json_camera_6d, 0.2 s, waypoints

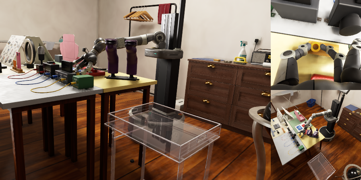R -400 -127 1517, -49 79 -36, -78 -21 59, 27, tips 0 -27 175, 30 119 162, 0 23 177, -30 120 162. Base. Camera 1017, 6 -97 -23
{"arm": {"position": [-0.400, -0.127, 1.517], "rotation": [-0.392, -0.575, -0.718, -0.776, -0.214, 0.594], "gripper": 0.027, "thumb": [0.000, -0.027, 0.175], "index": [0.030, 0.119, 0.162], "middle": [0.000, 0.023, 0.177], "ring": [-0.030, 0.120, 0.162]}, "base": [0.000, 0.000, 0.000]}

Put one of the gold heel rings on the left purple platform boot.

{"arm": {"position": [-0.400, -0.127, 1.517], "rotation": [-0.393, -0.575, -0.718, -0.775, -0.213, 0.595], "gripper": 0.011, "thumb": [0.000, -0.005, 0.166], "index": [0.030, 0.112, 0.167], "middle": [0.000, -0.008, 0.163], "ring": [-0.030, 0.112, 0.168]}, "base": [0.000, 0.000, 0.000]}
